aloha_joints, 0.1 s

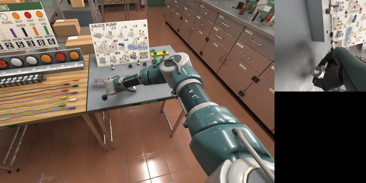R joints 82 24 -118 74 38 -83 65, 641 -225 873, -12 -69 -71, 99 -16 -1, 15, tips 14 25 125, 15 68 126, 6 43 74, -10 40 66, -21 40 60. Torso joints 749. Base. Head -23 49. Camera 127 -33 1467, 61 -26 -75, -39 -92 0
[1.426, 0.412, -2.056, 1.297, 0.655, -1.445, 1.135, 0.16, 0.014, 0.025, 0.125, 0.015, 0.068, 0.126, 0.006, 0.043, 0.074, -0.010, 0.040, 0.066, -0.021, 0.040, 0.060, 0.749, 0.000, 0.000, 0.000, -0.401, 0.850]

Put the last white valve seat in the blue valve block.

[1.426, 0.412, -2.056, 1.297, 0.655, -1.445, 1.135, 0.01, 0.016, 0.033, 0.122, 0.017, 0.056, 0.123, 0.006, 0.043, 0.071, -0.010, 0.040, 0.063, -0.021, 0.040, 0.058, 0.748, 0.000, 0.000, 0.000, -0.401, 0.849]
